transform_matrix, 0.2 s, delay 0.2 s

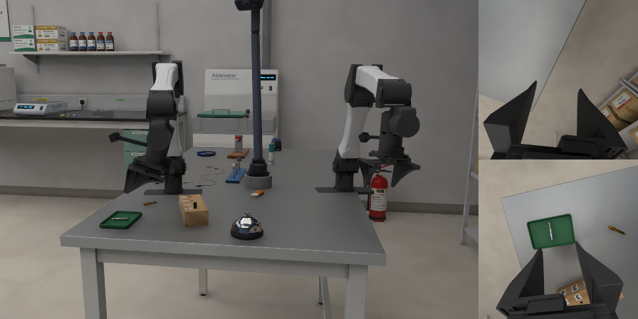R 345 -389 96, -3 -30 -95, -98 18 -2, 60. L 399 291 112, 2 -3 -100, -5 100 -3, 75. Camera 1528 -158 404, -98 6 -19, 6 100 0
right matrix: -0.177 -0.984 -0.032 0.345 -0.938 0.179 -0.296 -0.389 0.296 -0.022 -0.955 0.096; gripper: 0.060
left matrix: -0.999 -0.051 0.017 0.399 -0.051 0.998 -0.033 0.291 -0.015 -0.034 -0.999 0.112; gripper: 0.075

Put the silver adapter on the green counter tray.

right matrix: -0.164 -0.985 -0.046 0.341 -0.943 0.170 -0.286 -0.388 0.289 -0.004 -0.957 0.098
left matrix: -0.999 -0.050 0.017 0.399 -0.051 0.998 -0.033 0.291 -0.015 -0.034 -0.999 0.112
